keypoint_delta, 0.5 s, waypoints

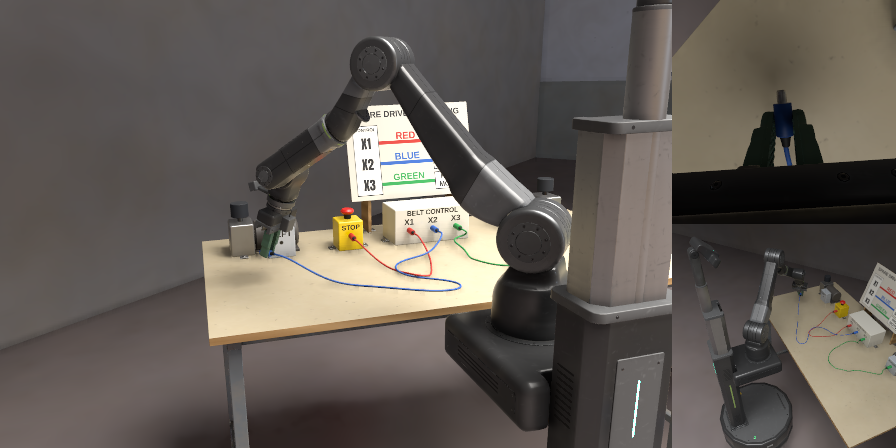R -186 432 1387, -30 94 16, 47 0 88, 15. Base. Camera 509, -1 26 97, 100 3 0

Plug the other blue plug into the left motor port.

R511498541531499554533499512 B500500500
